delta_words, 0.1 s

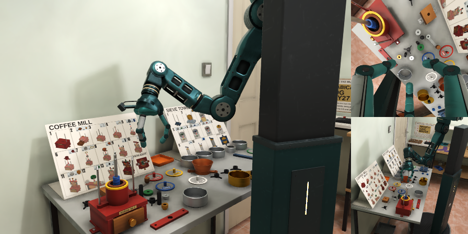R -93 250 928, 0 100 0, 40 0 92, 67, tips 0 -43 152, 36 21 153, -36 21 152. Base. Camera 481, 0 18 98, 100 2 0

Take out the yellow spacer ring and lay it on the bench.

R left 32 up 18 near 42 ccw 2 open 1t500501499i500501500m500500500 B500500500
